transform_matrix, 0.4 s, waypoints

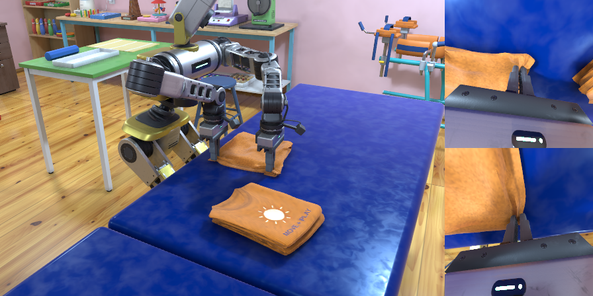R 271 -171 18, 1 0 -100, 9 -100 0, 7. L 461 -154 20, 0 0 -100, 10 -100 0, 4. Base. Camera 924 -1173 615, -48 77 -43, 85 52 -1
right matrix: 0.996 0.092 0.005 0.271 0.092 -0.996 0.001 -0.171 0.005 -0.001 -1.000 0.018; gripper: 0.007
left matrix: 0.995 0.096 0.002 0.461 0.096 -0.995 0.003 -0.154 0.002 -0.003 -1.000 0.020; gripper: 0.004
base: 0.000 0.000 0.000

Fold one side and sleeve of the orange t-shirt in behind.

right matrix: 0.996 0.090 0.003 0.271 0.090 -0.996 0.001 -0.171 0.003 -0.001 -1.000 0.038; gripper: 0.003
left matrix: 0.995 0.095 0.001 0.461 0.095 -0.995 0.003 -0.154 0.001 -0.003 -1.000 0.035; gripper: 0.005
